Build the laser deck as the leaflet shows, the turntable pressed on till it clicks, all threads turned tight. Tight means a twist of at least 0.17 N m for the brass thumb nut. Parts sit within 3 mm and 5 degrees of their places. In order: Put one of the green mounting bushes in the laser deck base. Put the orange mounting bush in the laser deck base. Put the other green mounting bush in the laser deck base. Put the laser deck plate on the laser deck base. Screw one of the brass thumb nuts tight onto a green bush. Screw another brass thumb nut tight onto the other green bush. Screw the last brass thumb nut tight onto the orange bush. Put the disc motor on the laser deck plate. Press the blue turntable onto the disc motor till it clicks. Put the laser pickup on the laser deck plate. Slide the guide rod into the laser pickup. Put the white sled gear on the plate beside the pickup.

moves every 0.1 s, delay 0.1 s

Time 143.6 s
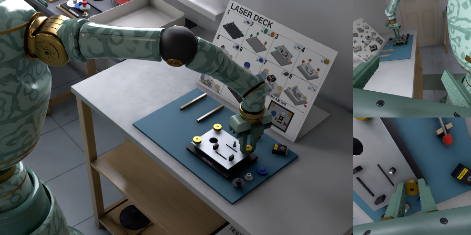C540 R550790555499600500592501538022e501686534 L385736650573522436433539437110e285743648

R500499500500500500500
hold
hold
hold
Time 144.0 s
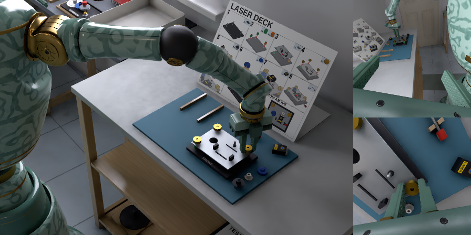C540 R550790555499600500595501531022e501686535 L385736650573522436433539437110e285743648

hold
R500499500500500500500
R500499500500505500500
R500499500500510500500
R500499500500509500500
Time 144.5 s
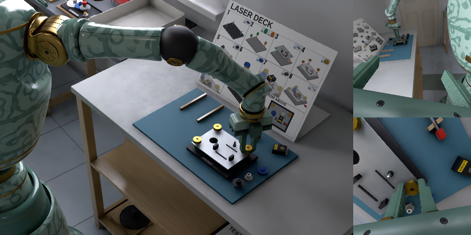C540 R550790555499600500596501528022e501686535 L385736650573522436433539437110e285743648

hold
hold
R500499500500501500511
hold
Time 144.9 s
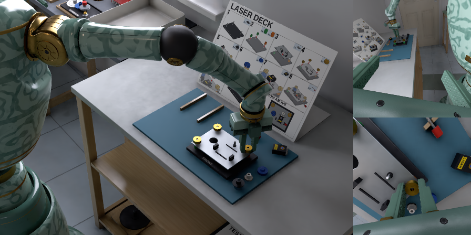C540 R550790555499600500597501523022e501686535 L385736650573522436433539437110e285743648

hold
R499500499
R499498499500499500500
R499487498501494500500
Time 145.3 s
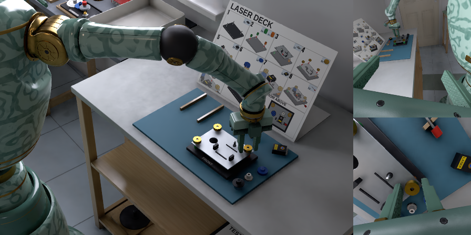C540 R550790555499600500598501522033e501686535 L385736650573522435433539437110e285743648

R498477497502487500500
R495479494504471501500
R492488491505457503500e494497483
R491495490505452504500
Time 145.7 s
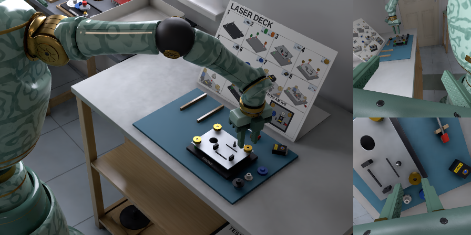C540 R549782553498600504585500552033e499679533 L384736650573522435433539437110e285743648

R491498490504450505500
R491499489503450506500
R491500488502450506500
R491500487501450506500
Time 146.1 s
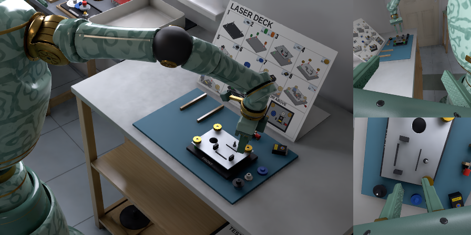C540 R545781549487599504526500597033e498682527 L385736650573522435433539437110e285743648

R491500487499450506500
R492499487498451506500
R493499486497450506500
R494500486496451505500
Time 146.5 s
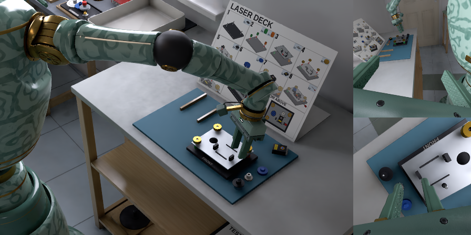C540 R542781543480597489452500588033e498684527 L385736650573522435433539437110e285743648

R494500486495450505500
R495499486494451504500
R497498486493451502500
R497499486493450501500
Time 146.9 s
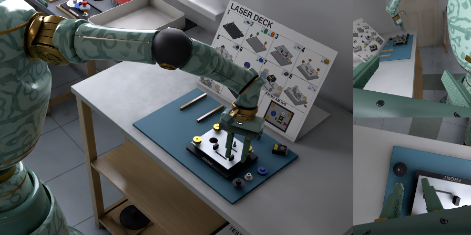C540 R540781537491595469405500530033e497682526 L385736650573522435433539437110e285743648

R498499487493450500494
R499499488493451498500
R499499490494453497500
R500502492495461498500
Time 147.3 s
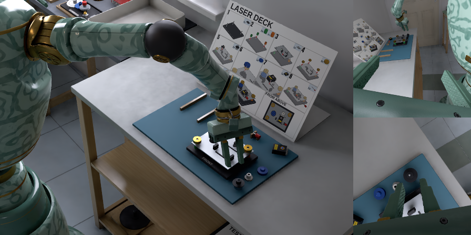C540 R539781532519591463410501456027e494675523 L385736650573522435433539437110e285743648

R501505493496472498500
R502505496498485498500
R501501498500495499500
hold
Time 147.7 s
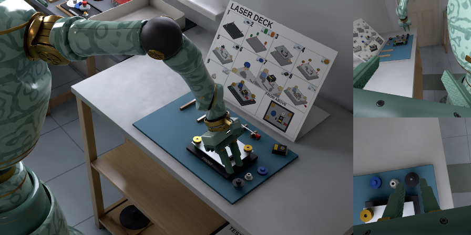C540 R539783530534589469431501427027e492672521 L385736650573522435433539437110e285743648

hold
R501503502500501501500
R502507503
R503510500499500501500
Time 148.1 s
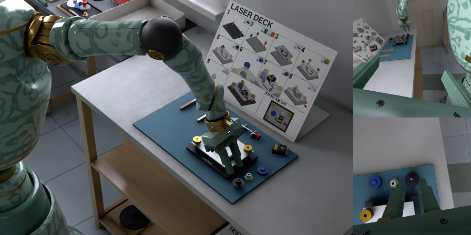C540 R539783530533589469431501427027e492672521 L385736650573522436433539437110e285743648

R504512496
R505512495
R505512495
R504510496
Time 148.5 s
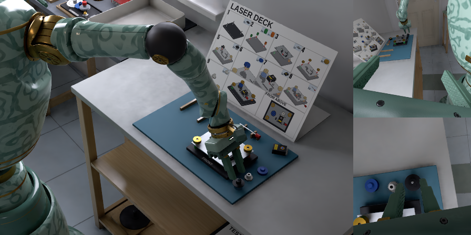C540 R541789529533589469431500427027e494676523 L385736650573522436433539437110e285743648

R503508497
R502506498
R501504498
hold
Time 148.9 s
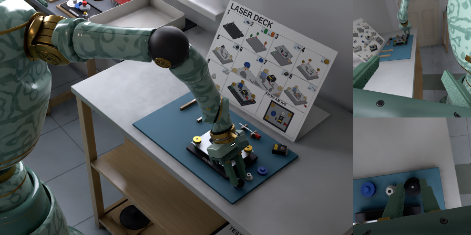C540 R543792527533589469431500427027e496679524 L385736650573522436433539437110e285743648

hold
R500500500501500500473
hold
R500499500500500500500
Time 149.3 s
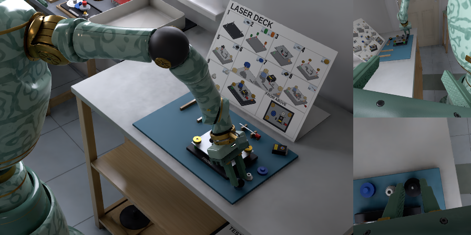C540 R543793527533589469431500427015e496680524 L385736650573522436433539437110e285743648

hold
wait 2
R500487499
R499475500500499500500
R496468507500496500500e488477490
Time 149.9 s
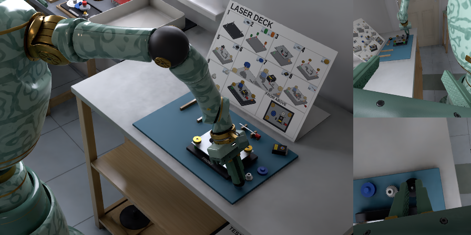C540 R543791527533589469431500427013e495678523 L385736650573522435433539437110e285743648

R494469515500490500500e487478490
R489478530500480500500e489483492
R484489543500471500500e493491495
R482496551500467500500e497498496
